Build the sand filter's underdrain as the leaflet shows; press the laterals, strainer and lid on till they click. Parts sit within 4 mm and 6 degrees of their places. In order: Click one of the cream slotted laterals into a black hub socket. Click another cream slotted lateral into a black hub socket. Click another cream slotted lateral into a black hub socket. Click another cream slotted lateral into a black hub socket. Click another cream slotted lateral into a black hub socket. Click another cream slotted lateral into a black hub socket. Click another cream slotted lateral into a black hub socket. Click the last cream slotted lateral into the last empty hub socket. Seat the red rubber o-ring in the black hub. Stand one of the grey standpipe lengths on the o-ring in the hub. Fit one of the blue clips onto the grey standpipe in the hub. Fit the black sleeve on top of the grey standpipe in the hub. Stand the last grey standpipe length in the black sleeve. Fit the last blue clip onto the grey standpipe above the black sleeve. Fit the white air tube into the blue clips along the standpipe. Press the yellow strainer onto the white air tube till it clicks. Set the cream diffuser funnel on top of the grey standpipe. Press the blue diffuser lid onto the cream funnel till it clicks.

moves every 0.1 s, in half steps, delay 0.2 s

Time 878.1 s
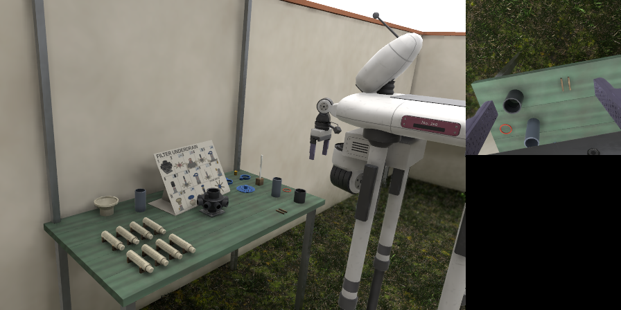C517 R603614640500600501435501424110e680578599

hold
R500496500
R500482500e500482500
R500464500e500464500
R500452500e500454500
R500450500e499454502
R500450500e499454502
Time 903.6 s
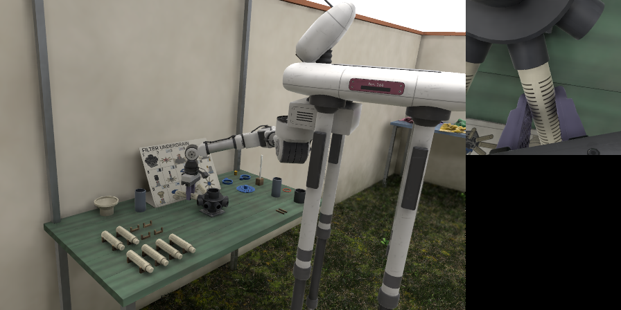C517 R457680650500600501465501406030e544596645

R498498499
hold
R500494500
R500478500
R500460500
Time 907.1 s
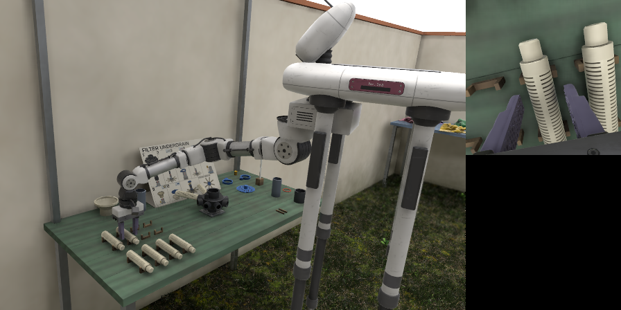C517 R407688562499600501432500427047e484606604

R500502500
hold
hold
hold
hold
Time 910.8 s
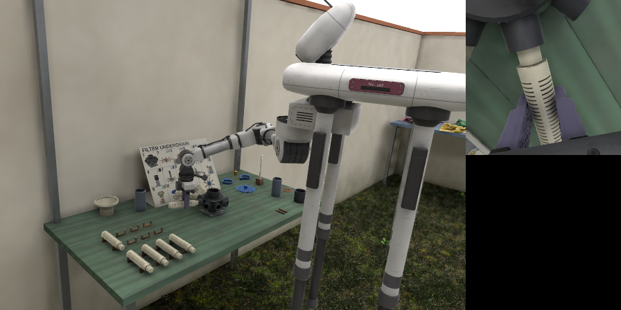C517 R456680627500600501541501409026e540592645

R530500514
R530502514
R527502512
R515500504
R503500500e484496497
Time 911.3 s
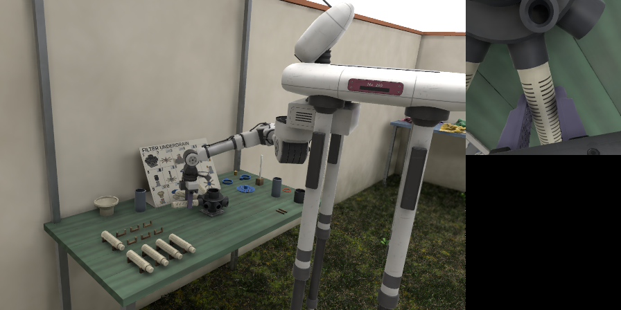C517 R457680627497600500542501409026e543593645

R501500498e486490498
Re493496499
hold
hold
R503498503501502496516
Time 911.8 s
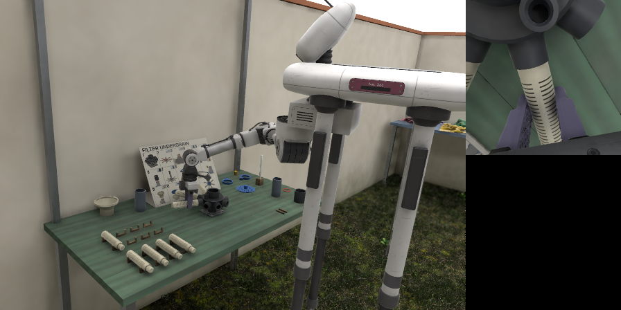C517 R457680628498600501542501409026e542592645

hold
hold
hold
R500496500
R500494500
R500478500500500500500
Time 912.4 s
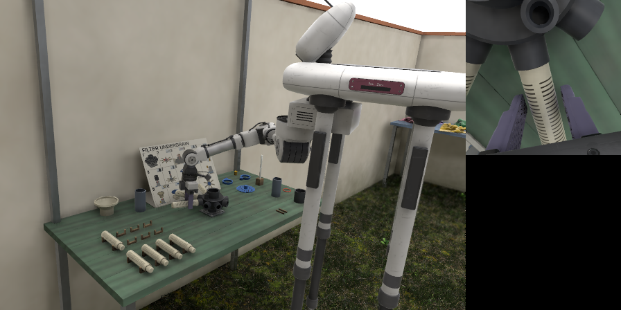C517 R458680628500600501542501409042e542592645

R500460497
R495440493500502500500e503462503
R489430485500508500500
R471448463500516500500
R452478439500526500505
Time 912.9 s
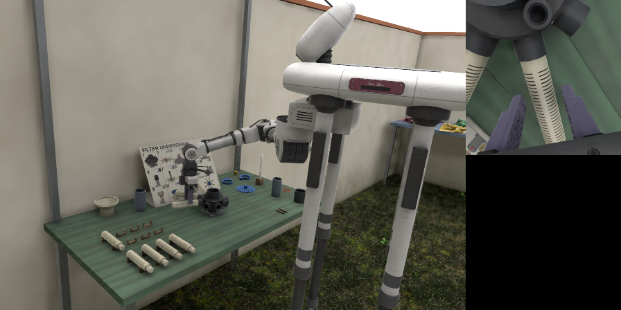C517 R457670627500600501540501408042e542585645

R433502418500536500500e414506478
R423514405500542500500
R418518395500546500500
R417518394500548500500e390522447
R417520394500548500500e392518439
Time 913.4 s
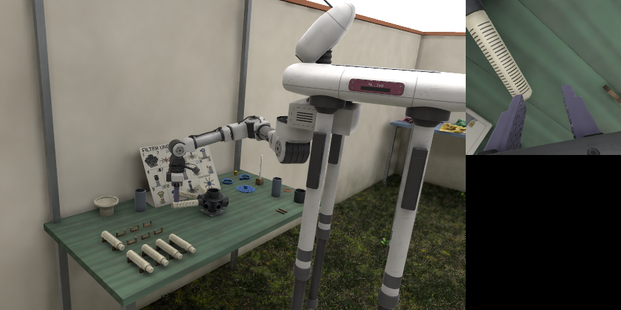C517 R441667607499600501511501401046e520588639

R417518394500546500500e397524430
R416518391499546502500e405528423
R415518393499548502500e410524414
R417520394499548502500e410520404
R418518398500546500500e421518398
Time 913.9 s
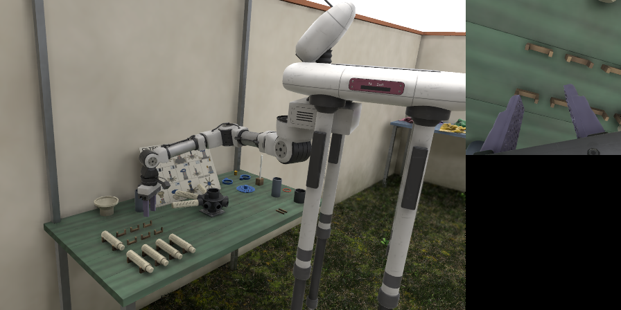C517 R418672578500600501468501405047e493594619

R428516409500540500500e433516400
R438512425500532503500
R455508447500524503500
R472504468500516503500
R486502486
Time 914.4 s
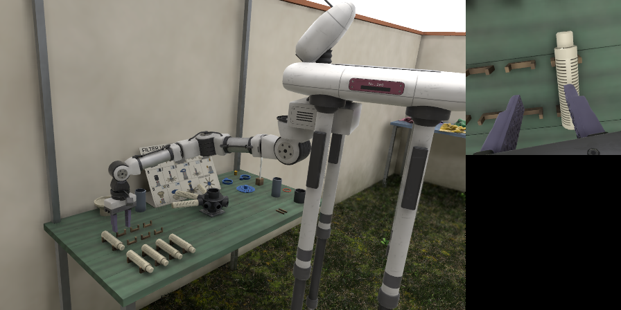C517 R399676554500600501436501423047e476598594

R494500495500502500500
R499500502
hold
hold
R500500500
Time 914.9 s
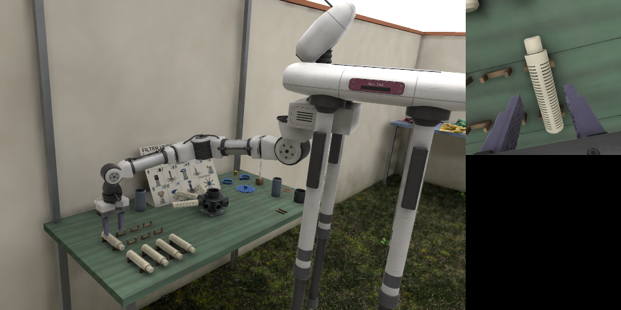C517 R397676551500600501432501427047e475599591

R500508500
R500522500
R501538498
R500548497
R498546499
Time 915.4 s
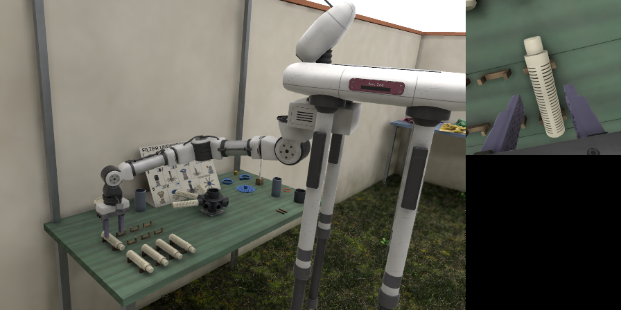C517 R397681551500600501432501427047e475601591

R500538500e501514490
R500526500499500502469
R500512500
hold
hold
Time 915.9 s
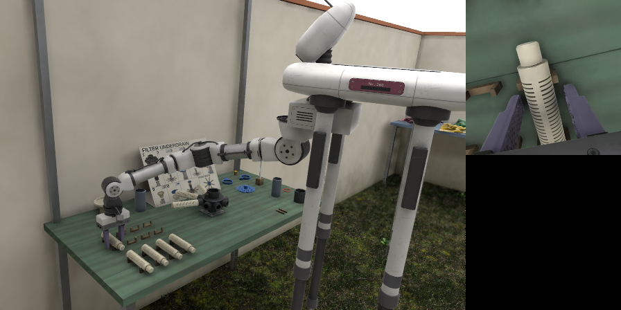C517 R397689551500600501432500427047e475605588

hold
hold
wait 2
R500482500
R503464503500498500500
R514456512500488500500
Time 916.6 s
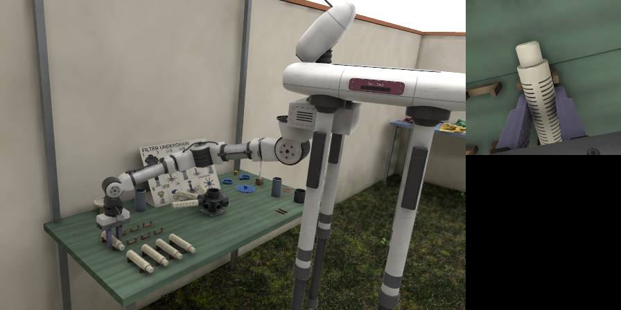C517 R397689551500600501432500427026e475605589

R530460523501476498500
R552472538501462498500e532474571
R571482552500448500500e548478589
R588486563500434500500e564482601
R599486569498426499500e573478600
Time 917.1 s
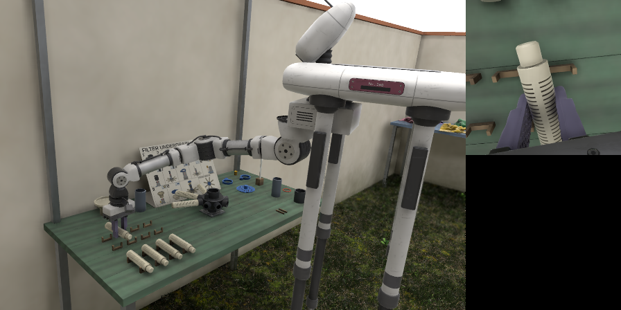C517 R407679558499600501455501411026e482599605

R605488574500422497500e578472594
R606488576501420498500e586470587
R606486576501420498500e592470580
R606484576501420498500e599472572
R606486576500420497500e605470564
